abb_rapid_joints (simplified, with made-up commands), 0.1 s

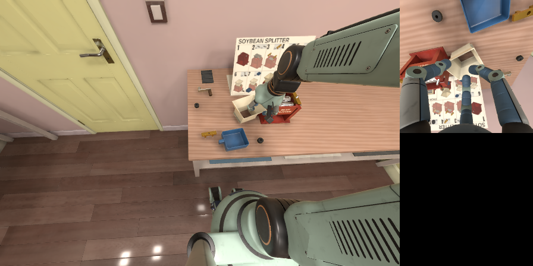R joints 7 -8 129 3 35 -57, 369 -43 181, 28 -3 -96, 64 75 17, 30, tips 0 -41 146, 12 7 147, -12 7 147. Torso joints 271. Base. Camera 33 209 620, 46 -2 -89, -5 -100 0
MoveAbsJ [7.2,-7.9,129.0,2.7,34.8,-57.0], v10, fine, tool0;
g_MoveTo 29.8;
Set_thumb [0.0,-40.9,146.4];
Set_index [12.0,6.8,147.2];
Set_middle [-12.1,7.1,147.2];
Set_torso [270.8];
Set_base [0.0,0.0,0.0];

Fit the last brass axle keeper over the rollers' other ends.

MoveAbsJ [7.5,-7.3,128.5,3.0,34.8,-57.6], v200, fine, tool0;
g_MoveTo 30.0;
Set_thumb [0.0,-41.0,146.3];
Set_index [11.4,6.2,147.2];
Set_middle [-12.1,7.2,147.2];
Set_base [-23.2,15.1,0.0];
